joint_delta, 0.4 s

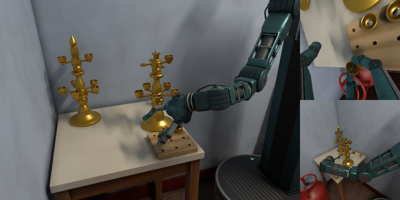R joints -30 38 61 -69 -77 -95, 659 134 803, 46 -29 -84, -53 67 -52, 71, tips 0 -80 153, 11 6 152, -34 20 153. Torso joints 565. Base. Camera 893 815 1252, -25 -88 -41, -96 29 -3

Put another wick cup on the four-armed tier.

R520538634494397358485i497499499m505497499 B500500500
